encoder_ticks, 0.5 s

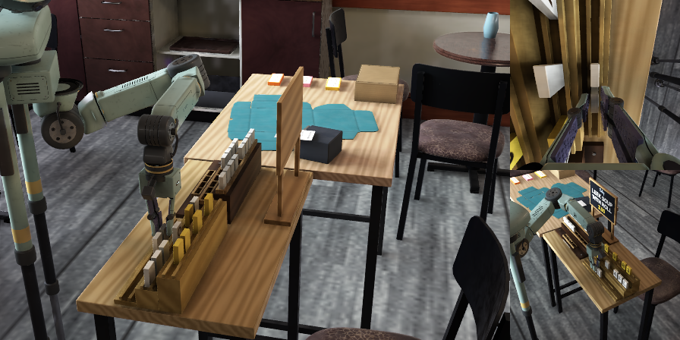R joints -7 108 85 118 72 86 2, 467 -343 57, 0 0 -100, -91 41 0, 19. Torso joints 584. Base. Camera 438 -1716 852, 16 89 -43, 98 -18 0
1974,3274,3012,3392,2867,3027,2072,19,584,0,0,2048

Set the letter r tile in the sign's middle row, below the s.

1973,3274,3012,3392,2867,3027,2073,10,584,0,0,2048
